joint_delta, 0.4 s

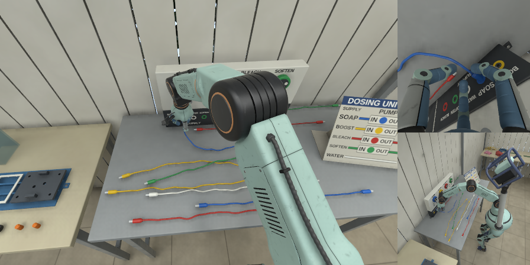R joints -20 44 70 -9 47 14, 624 214 84, 22 0 -98, 96 19 21, 30, tips 0 -23 146, 20 11 147, -20 11 146. Torso joints 278. Base. Head -6 49. Camera 51 202 676, 66 -7 -75, -10 -99 0

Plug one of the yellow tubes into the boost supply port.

R461429575524507375499t500500500i500500500m500500500 B500500500
